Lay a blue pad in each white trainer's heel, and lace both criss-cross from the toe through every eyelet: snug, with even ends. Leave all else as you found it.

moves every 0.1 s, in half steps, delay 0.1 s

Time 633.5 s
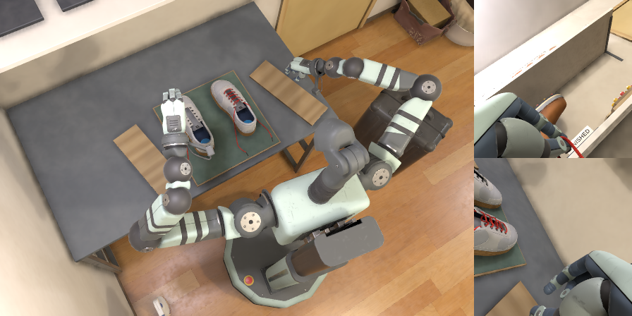C569 R573822450485598510419482556009t513524605i513554605m505537563r492534556e664764406 L481725376491538592504593463000t513465605i514458605m505463556r492465550e457785296

R503498497500510500500 L542438496506498502500e514438524
R501498498501508498500 L528456497504498501500e513456513
R500498500501506498500 L514476499e506478505
hold
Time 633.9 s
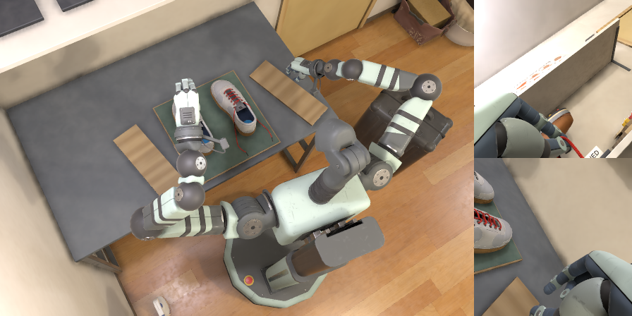C569 R573821450486598511423482561009t513524605i513554605m505537563r492534556e663762406 L488713376490535593503594466000t513465605i514458605m505463556r492465550e459771302

hold
L503500497
hold
hold
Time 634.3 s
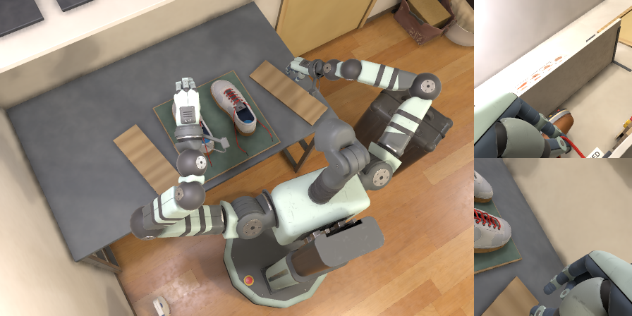C569 R573821450487599511423483562009t513524605i513554605m505537563r492534556e662762406 L488713376490535593504594466000t513465605i514458605m505463556r492465550e460770302

hold
hold
hold
hold
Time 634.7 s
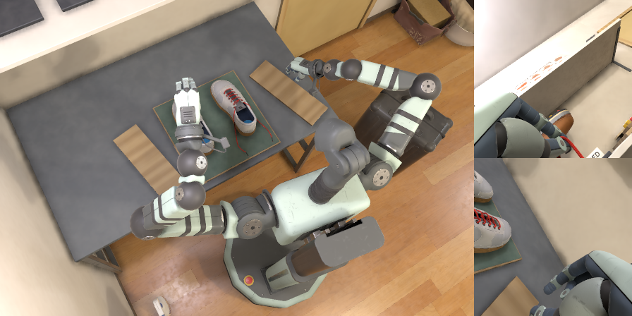C569 R573821450487598511423483562009t513524605i513554605m505537563r492534556e662762406 L488713376490534593503594466000t513465605i514458605m505463556r492465550e460770302

hold
hold
hold
hold
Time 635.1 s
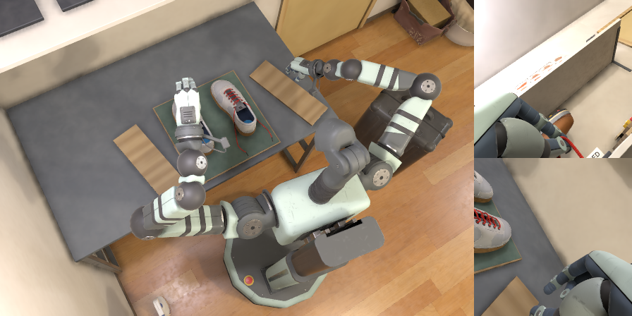C569 R573821450487598511423483562009t513524605i513554605m505537563r492534556e662762406 L488713376490534593503594466000t513465605i514458605m505463556r492465550e460770302

hold
hold
hold
hold
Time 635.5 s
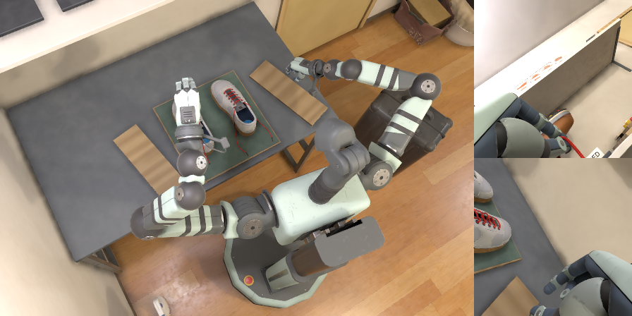C569 R573821450487598511423483562009t513524605i513554605m505537563r492534556e662762406 L488713376490534593503594466000t513465605i514458605m505463556r492465550e460770302

hold
hold
hold
hold
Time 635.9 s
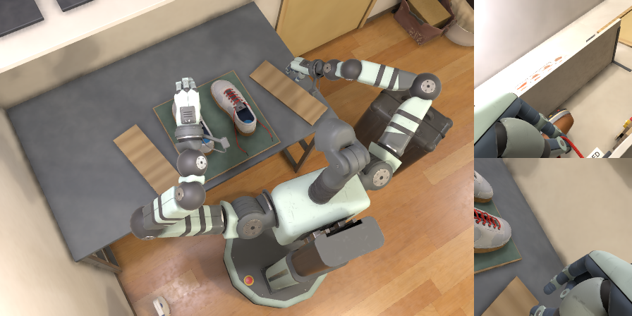C569 R573821450487598511423483562009t513524605i513554605m505537563r492534556e662762406 L488713376490534593503594466000t513465605i514458605m505463556r492465550e460770302

hold
hold
hold
hold
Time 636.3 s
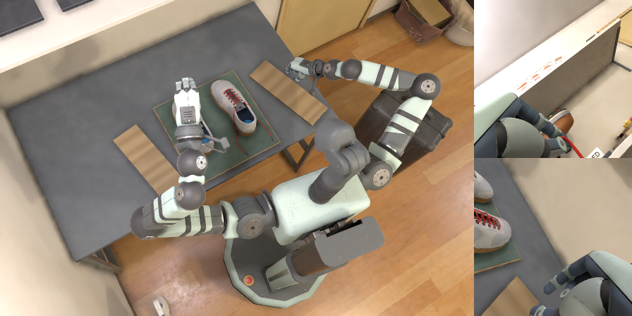C569 R573821450487598511423483562009t513524605i513554605m505537563r492534556e662762406 L488713376490534593503594466000t513465605i514458605m505463556r492465550e460770302

hold
hold
hold
hold
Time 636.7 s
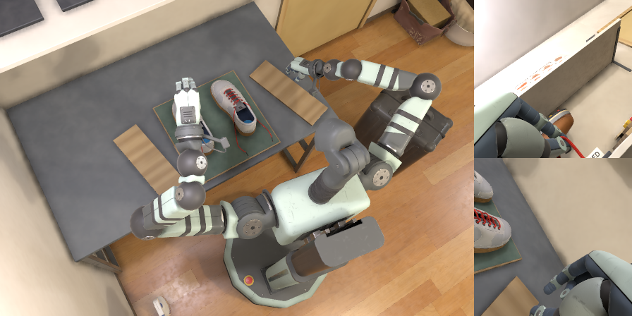C569 R573821450487598511423483562009t513524605i513554605m505537563r492534556e662762406 L488713376490534593503594466000t513465605i514458605m505463556r492465550e460770302

hold
hold
hold
hold
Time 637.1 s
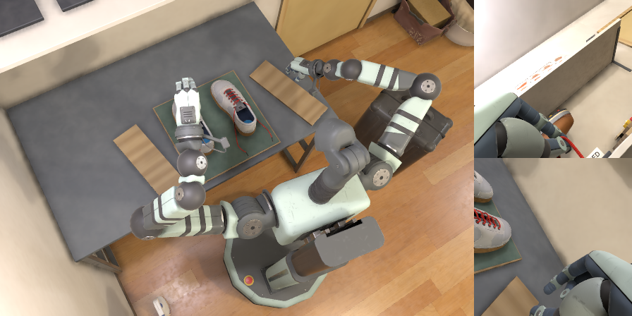C569 R573821450487598511423483562009t513524605i513554605m505537563r492534556e662762406 L488713376490534593503594466000t513465605i514458605m505463556r492465550e460770302

hold
hold
hold
hold
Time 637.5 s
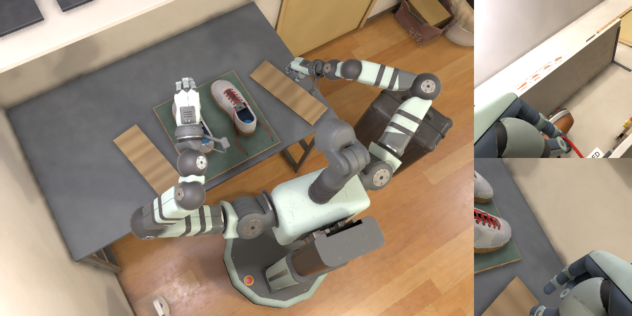C569 R573821450487598511423483562009t513524605i513554605m505537563r492534556e662762406 L488713376490534593503594466000t513465605i514458605m505463556r492465550e460770302

hold
hold
hold
hold
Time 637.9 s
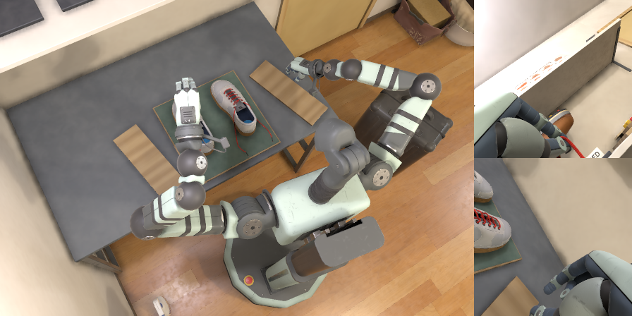C569 R573821450487598511423483562009t513524605i513554605m505537563r492534556e662762406 L488713376490534593503594466000t513465605i514458605m505463556r492465550e460770302

hold
hold
hold
hold
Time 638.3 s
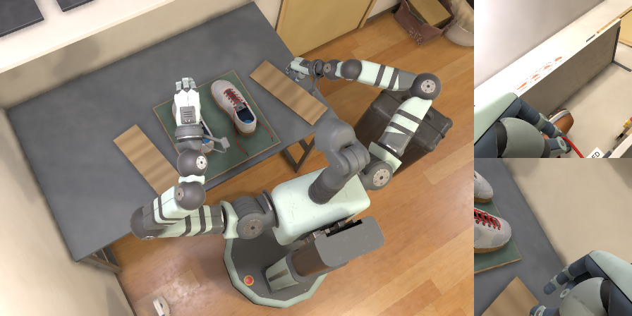C569 R573821450487598511423483562009t513524605i513554605m505537563r492534556e662762406 L488713376490534593503594466000t513465605i514458605m505463556r492465550e460770302

hold
hold
hold
hold
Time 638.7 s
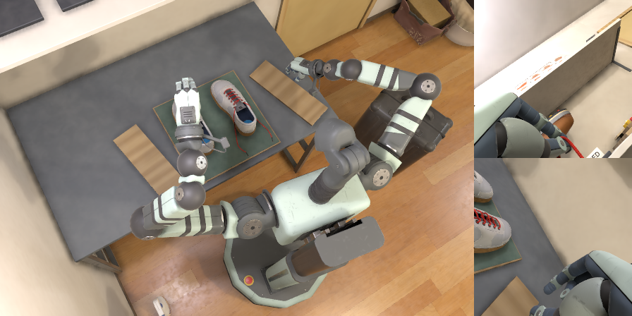C569 R573821450487598511423483562009t513524605i513554605m505537563r492534556e662762406 L488713376490534593503594466000t513465605i514458605m505463556r492465550e460770302

hold
hold
hold
hold
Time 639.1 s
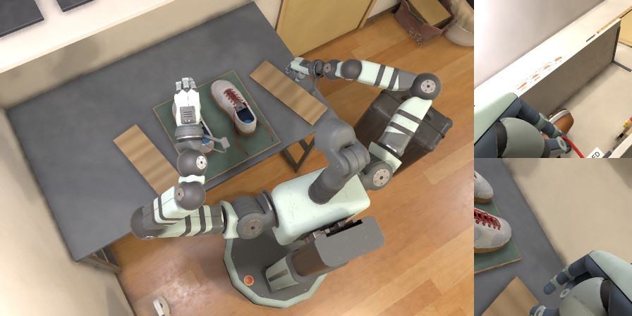C569 R573821450487598511423483562009t513524605i513554605m505537563r492534556e662762406 L488713376490534593503594466000t513465605i514458605m505463556r492465550e460770302

hold
hold
hold
hold
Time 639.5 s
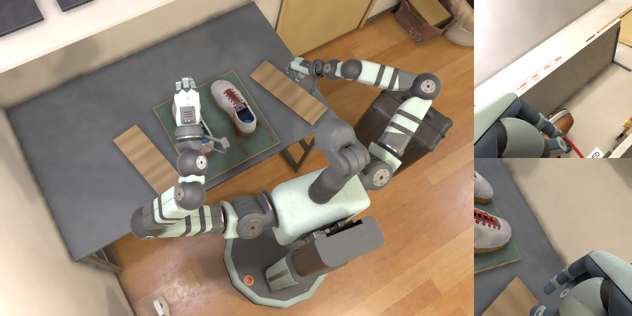C569 R573821450487598511423483562009t513524605i513554605m505537563r492534556e662762406 L488713376490534593503594466000t513465605i514458605m505463556r492465550e460770302

hold
hold
hold
hold
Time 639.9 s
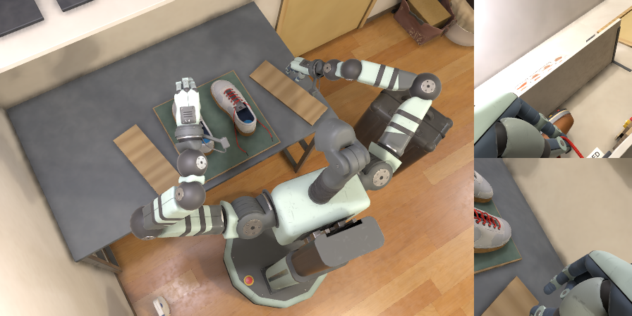C569 R573821450487598511423483562009t513524605i513554605m505537563r492534556e662762406 L488713376490534593503594466000t513465605i514458605m505463556r492465550e460770302

hold
hold
hold
hold
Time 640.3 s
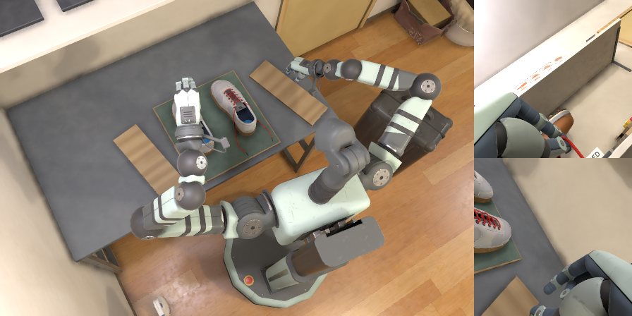C569 R573821450487598511423483562009t513524605i513554605m505537563r492534556e662762406 L488713376490534593503594466000t513465605i514458605m505463556r492465550e460770302

hold
hold
hold
hold
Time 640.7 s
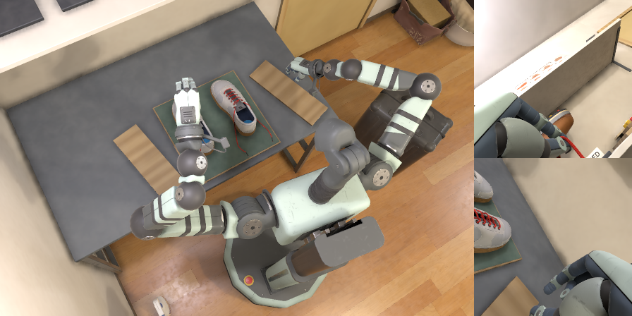C569 R573821450487598511423483562009t513524605i513554605m505537563r492534556e662762406 L488713376490534593503594466000t513465605i514458605m505463556r492465550e460770302

hold
hold
hold
hold
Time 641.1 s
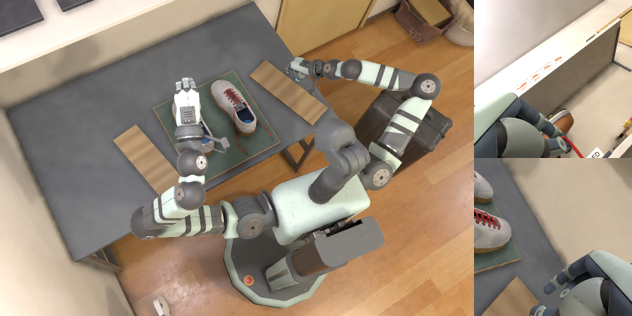C569 R573821450487598511423483562009t513524605i513554605m505537563r492534556e662762406 L488713376490534593503594466000t513465605i514458605m505463556r492465550e460770302

hold
hold
hold
hold
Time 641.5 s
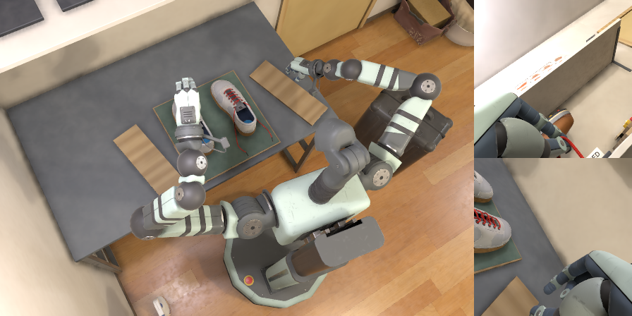C569 R573821450487598511423483562009t513524605i513554605m505537563r492534556e662762406 L488713376490534593503594466000t513465605i514458605m505463556r492465550e460770302

hold
hold
hold
hold
